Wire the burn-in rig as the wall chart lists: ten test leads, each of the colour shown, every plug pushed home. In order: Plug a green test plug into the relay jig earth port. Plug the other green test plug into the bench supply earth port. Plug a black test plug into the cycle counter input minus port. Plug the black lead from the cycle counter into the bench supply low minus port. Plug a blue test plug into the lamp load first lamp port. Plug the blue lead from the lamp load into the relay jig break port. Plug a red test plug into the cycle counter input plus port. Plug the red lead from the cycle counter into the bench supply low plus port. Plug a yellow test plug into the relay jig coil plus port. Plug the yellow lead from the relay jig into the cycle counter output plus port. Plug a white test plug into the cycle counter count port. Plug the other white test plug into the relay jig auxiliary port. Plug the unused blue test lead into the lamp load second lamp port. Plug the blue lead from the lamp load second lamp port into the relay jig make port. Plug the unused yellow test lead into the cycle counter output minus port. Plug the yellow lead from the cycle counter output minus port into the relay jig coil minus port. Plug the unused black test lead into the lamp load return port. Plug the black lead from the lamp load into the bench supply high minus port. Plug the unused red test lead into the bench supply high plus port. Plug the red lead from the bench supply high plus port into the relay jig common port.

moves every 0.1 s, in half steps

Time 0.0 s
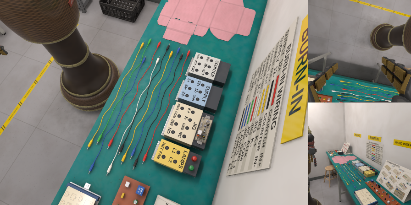C567 R347650343500600500510500600132e344504414

R498496502
B500497500
B502490500
B504481500
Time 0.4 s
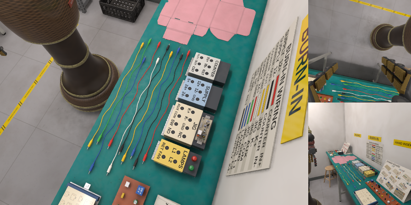C567 R347650341500600499510501600132e344504412

B505471500
B506463500
B507456499
B508451499
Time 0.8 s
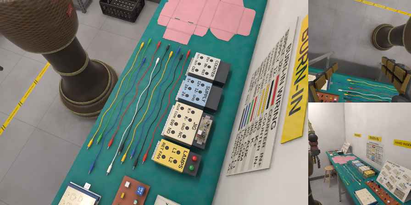C567 R348650324500600500510500599132e345504396

B509448500
B509446500
R499496506 B509447500
B508450500
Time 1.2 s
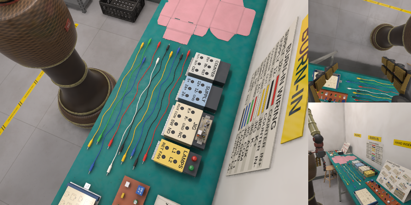C567 R350651301500600500510500600132e346504374

B507454499
B507460499
B506468500
B504477500
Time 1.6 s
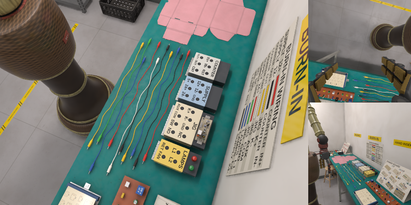C567 R351651285500600500510500599132e347504357

B502487500
hold
hold
hold
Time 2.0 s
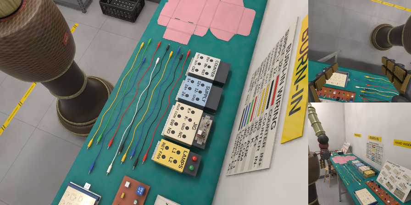C567 R351650284500600499510501599132e348504354

hold
hold
R512500502500508500460
R527500510500518500460
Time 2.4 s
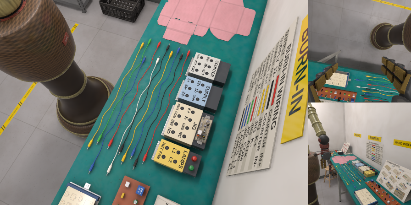C567 R353651283500600500514500599132e348504353

R554502519498532500460
R578506522498546500500
R599514527498558500460
R609522526500566500460
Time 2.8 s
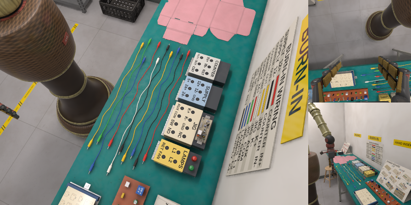C567 R371653288499600499550502587112e356505354

R613530527500568498460
R613536527498566498460
R609542528498566498460
R607548528498564498460
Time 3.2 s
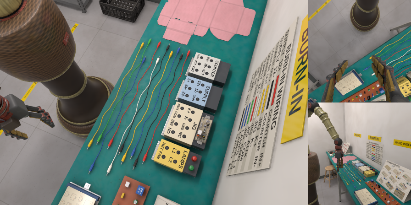C567 R395662293498600499585502552076e369509352

R603556528499562496500
R599562527497562496500
R590572524496562497500
R578582520498560498500
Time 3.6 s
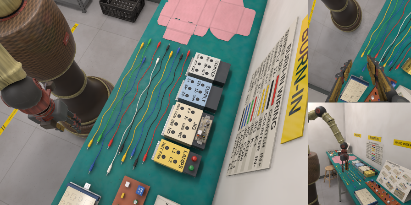C567 R416677298497600498600503509050e384520349

R564594519499558496500
R551600515497556496500
R537592513497548496500
R527576512499536496500
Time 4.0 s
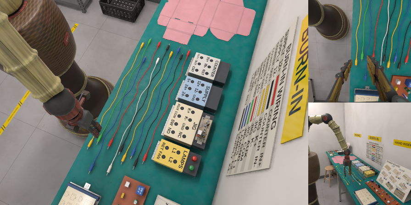C567 R427698300498600498596501471049e396536343

R515552508499522496500
R508530503498512498500
R502510500
hold
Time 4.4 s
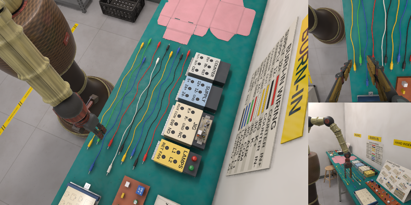C567 R429704301498600497593501463049e399543341

hold
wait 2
R498496502
R496494503
hold
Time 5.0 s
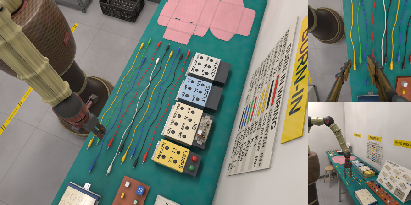C567 R429704301499600497593500463049e399542341

hold
hold
R500500500500500500470
R500504500
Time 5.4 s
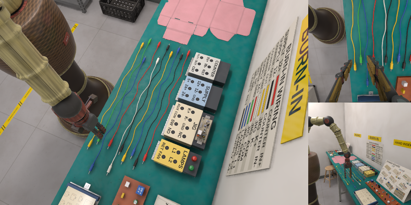C567 R429704301499600497593500463049e399542341

R500512502
R500518502
R500522500498500500500
R500522500
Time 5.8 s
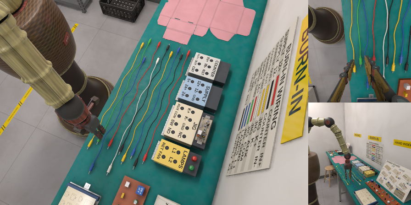C567 R429708301498600497593500463030e400546340

R500524500
R500528502
R500528502
R500526502
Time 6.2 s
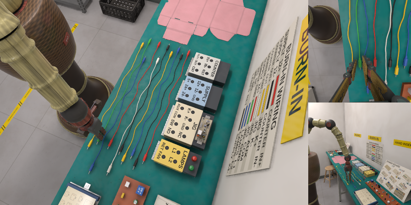C567 R430714300498600497593500463019e402552338

R497524504
R498518502
R498510502
R496510501500500500481
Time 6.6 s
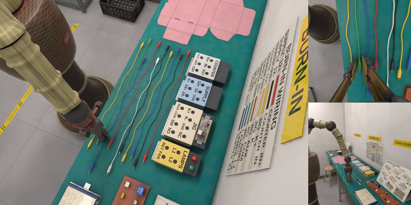C567 R430718300499600497593500463019e403555337

hold
R496510503
hold
hold
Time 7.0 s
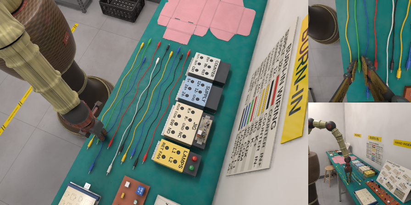C567 R430718300500600497593499463017e402555337

hold
hold
hold
hold
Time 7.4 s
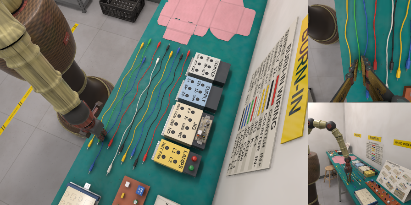C567 R430718300500600497593499463010e402555337

hold
hold
hold
R493496505
R497482504500502500500
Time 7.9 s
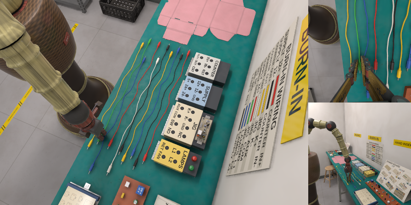C567 R430718300499600497593500463010e402555337

R510458501497508492500
R522436501496514483500
R532430504497520475500
R540432503498526469500
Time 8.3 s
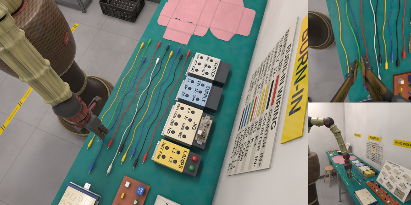C567 R435706300512599494587486452010e399545341

R546438502500528466500
R550448503503528464500
R556452503503530462500
R570454505506532456500
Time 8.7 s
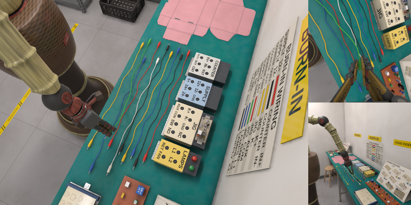C567 R447695301536593490568467435010e390543351

R582454507508534451500
R590456508511534449500
R596456509513534449500
R602460509513534447500e503544527
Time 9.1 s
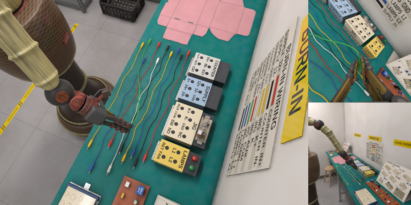C567 R467687302562577485535455418010e382552363

R605466512513536447500e527536508
R612474511515536448500e544538500
R613478513517534448500e557544495
R609480516517532446500e568548491
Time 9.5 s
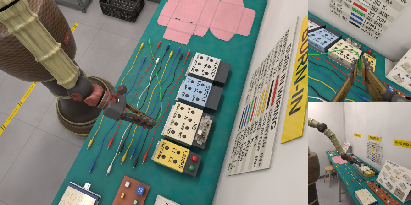C567 R491682305581552475497461408010e391559363

R601484517517528446500
R590494520519524444500
R580500521521520444500
R564518519521514448500
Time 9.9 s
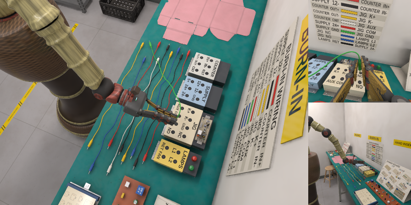C567 R510682308591523467470482406010e402574364

R553534513518510452500
R539550507515506464500
R532554502511502475500
R524546499506500485500
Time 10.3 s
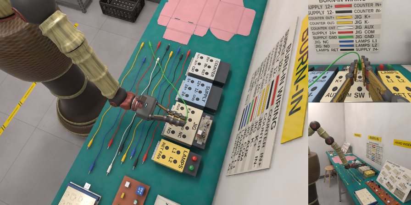C567 R519693309594505465465499406010e410598364

R519534496
R515516496
R510504497
R504500501
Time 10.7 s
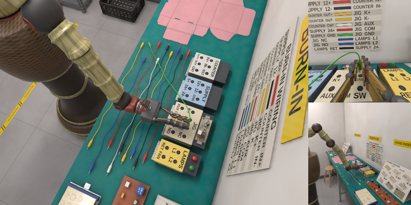C567 R522697308594503465465500406010e412606363

hold
hold
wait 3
R498502502498500498500
R498508502497500496500
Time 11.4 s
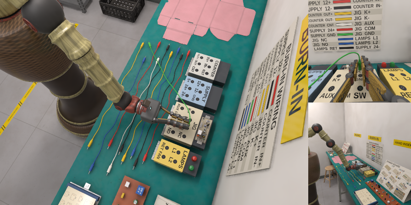C567 R522698308594503465465500406010e412607363

R496510501
R498506502
R498502502
R497504504500500502500
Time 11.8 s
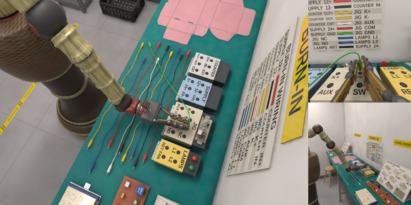C567 R522700307594501465465499406010e412610363

R496510503
R496514503500500502500
R496516503501500504500
R496516503
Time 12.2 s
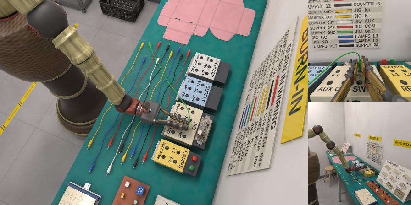C567 R522702308594502465465499406010e412612363

R494516503501500506500
R494520503
R494522503503502506500
hold
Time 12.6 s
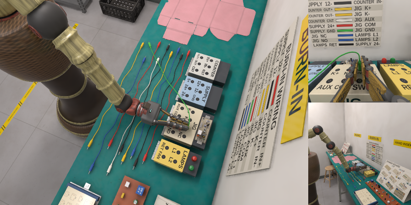C567 R522704308594502465465499406010e413613363

R494512503501500504500
R496506503500500502500e496510503
R496502503500500500500
R498498502500500498500
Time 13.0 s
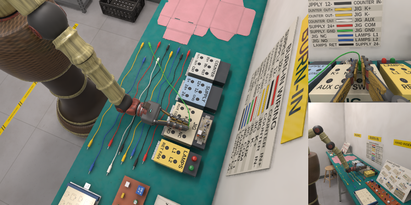C567 R522704308594502465465498406010e412614363

R498496502
hold
hold
R498496502500500500510
R498496502500500500509
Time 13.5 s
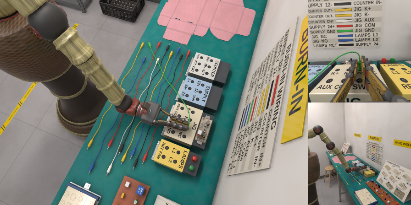C567 R522704308594501465465499406010e412614363

hold
hold
hold
hold
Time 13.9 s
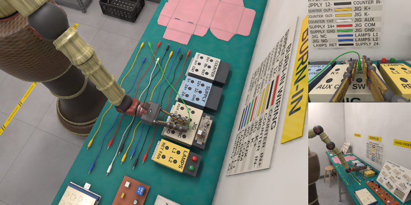C567 R522704307594502465465499406019e412614363

hold
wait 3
R491494505
R483490508
R468478514
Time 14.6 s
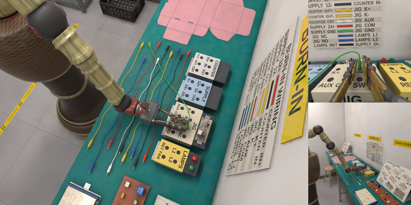C567 R521703308594502465465499406019e411612363

R457464519498500502531
R448452529491498505500
R446444539482496512500
R455450555467490524500
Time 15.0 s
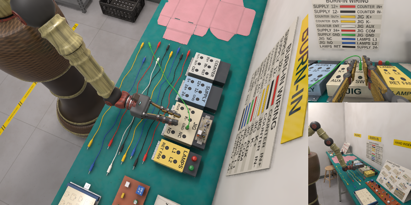C567 R510695314594504466466491406021e407599365

R467458564453486534500
R476470576440478541500
R483478581432470543500
R485484583428464545500
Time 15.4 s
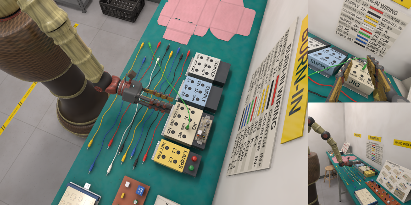C567 R504688329595519474488447416050e402581371

R485486585428460543500
R483486584433456538500
R483490584435450536500
R483496583439444532500
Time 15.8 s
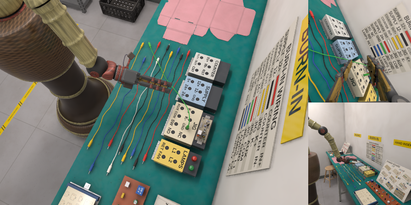C567 R501687346592537489529415456050e398567377

R483498581444440529500
R484500579447436523500
R484500579449432520500
R481502580454430516500
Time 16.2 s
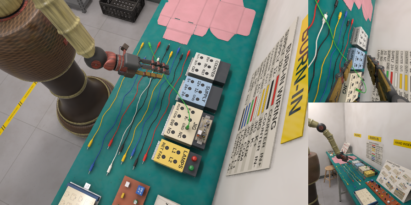C567 R498687363584553510552415510050e397559380

R482500578454428510500
R480502578451428506500
R482502578449428505500
R482504578445430505500
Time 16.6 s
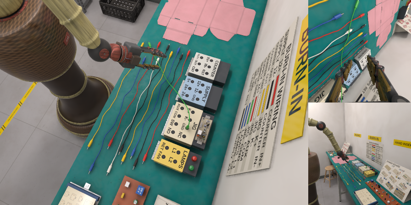C567 R494688380570565529538432563050e398553384

R482502576441430504500
R482502574441428504500
R482502572445426507500
R483504570449422507500
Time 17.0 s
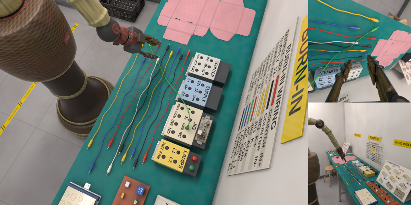C567 R490690396552581529496468595050e399547393

R485504569453420506500
R486508563457420506500
R485510554459418507500
R486512545461416505500
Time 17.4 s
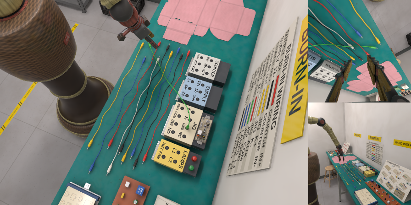C567 R487692409532592524442498582050e408542401

R489516539463416505500
R489518535467416508500
R490518531470416510500
R490520529474418511500
